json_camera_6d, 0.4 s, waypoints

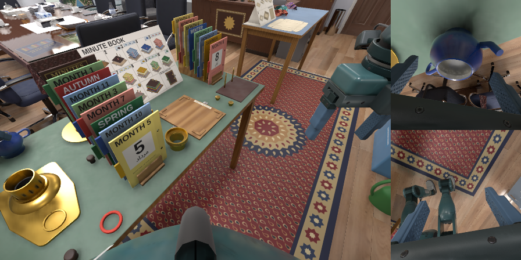R 262 4 325, 0 71 71, 100 0 0, 85. L -671 27 570, -5 34 94, -99 7 -7, 108. Base. Head 0 45. Camera 520, 0 -71 -70
{"right": {"position": [0.262, 0.004, 0.325], "rotation": [-0.003, -0.705, 0.709, 1.000, -0.003, 0.002], "gripper": 0.085}, "left": {"position": [-0.671, 0.027, 0.570], "rotation": [0.093, 0.939, -0.330, -0.995, 0.072, -0.074], "gripper": 0.108}, "base": [0.000, 0.000, 0.000], "head": [0.001, 0.782]}

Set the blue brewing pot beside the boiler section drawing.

{"right": {"position": [0.262, 0.004, 0.325], "rotation": [-0.003, -0.705, 0.709, 1.000, -0.003, 0.002], "gripper": 0.085}, "left": {"position": [-0.673, 0.047, 0.625], "rotation": [0.074, 0.942, -0.328, -0.997, 0.057, -0.060], "gripper": 0.108}, "base": [0.000, 0.000, 0.000], "head": [0.002, 0.781]}
